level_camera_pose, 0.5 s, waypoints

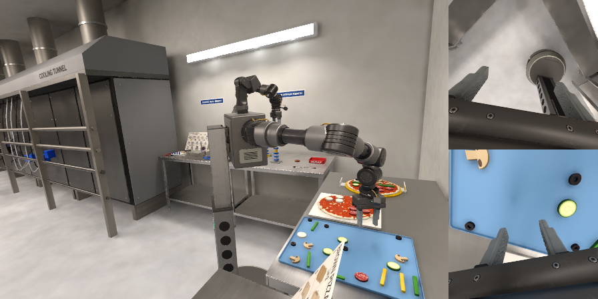R 552 535 876, 0 100 0, -100 0 2, 52. L 387 213 1763, 0 100 0, 10 0 -100, 110. Base. Camera 624, -2 20 98, 100 8 0
R638634469500600500400500502052 L597553691500600500510500400110 B500500500

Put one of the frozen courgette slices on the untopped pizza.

R637643431500600500400500507052
